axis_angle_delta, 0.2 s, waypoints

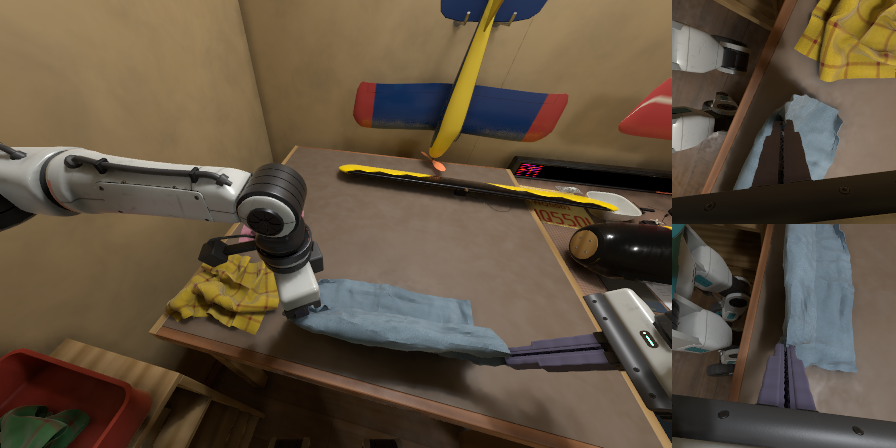R 254 -292 895, 13 55 -83, 97 -22 0, 2. L 336 66 899, 0 0 -100, 93 37 0, 2. Base. Head 0 45. Camera 151 0 1307, 71 0 -71, 0 -100 0

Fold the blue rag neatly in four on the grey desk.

right position: 2.3 -0.5 -1.2; rotation: -0.97 0.24 0.01 5.4; gripper: 0.0
left position: 2.4 -0.5 -1.3; rotation: 0.76 0.55 -0.35 0.1; gripper: 0.0
base: 0.0 0.0 0.0
head: 0.1 0.0
